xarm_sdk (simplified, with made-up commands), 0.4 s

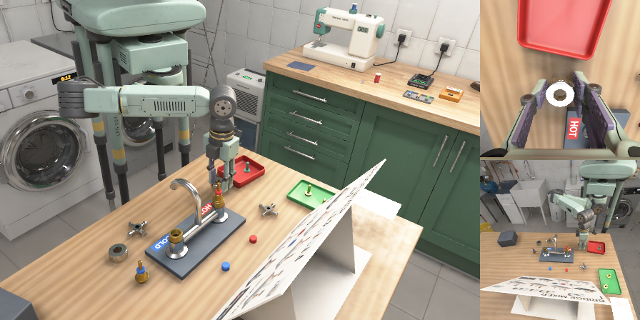R 606 -21 37, 0 -1 -100, 94 34 0, 39. Base. Camera 1291 -498 681, -65 52 -56, 59 80 6
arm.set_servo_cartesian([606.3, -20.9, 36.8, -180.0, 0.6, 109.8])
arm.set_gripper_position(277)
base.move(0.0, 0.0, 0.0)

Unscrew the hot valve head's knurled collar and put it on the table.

arm.set_servo_cartesian([604.5, -20.4, 34.3, -180.0, 0.7, 107.5])
arm.set_gripper_position(236)
base.move(-0.1, -0.1, 0.0)
